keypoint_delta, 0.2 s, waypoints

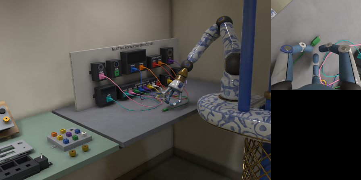R 165 489 1466, -49 82 -30, -80 -29 53, 19, tips 0 -18 133, 15 8 133, -15 9 132. Base. Camera 526, -1 26 97, 100 5 0

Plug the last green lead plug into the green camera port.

R498505499505500494496497497i500500500m500500500 B500500500
